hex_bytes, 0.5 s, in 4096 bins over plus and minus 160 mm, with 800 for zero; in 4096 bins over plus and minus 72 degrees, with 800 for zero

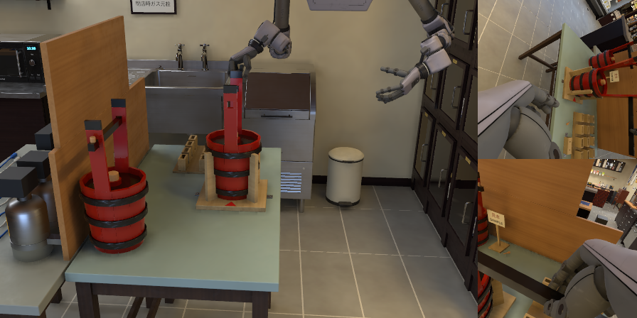R 0 438 1951, -4 93 -38, -100 -2 5, 10, tips 15 30 124, 21 55 126, 5 55 125, -11 40 59, -27 36 54. L 541 434 1911, -91 8 40, 24 -67 70, 96, tips 15 12 123, 26 -105 124, 5 -106 125, -16 -106 122, -40 -102 103. Base. Camera 795, 0 37 93, 100 0 0

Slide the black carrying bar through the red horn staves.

BF382F949800800800FFF800800800800800800800800800800800800800800800800800800800800800000800800800800800800800800800800800800800800800800800800
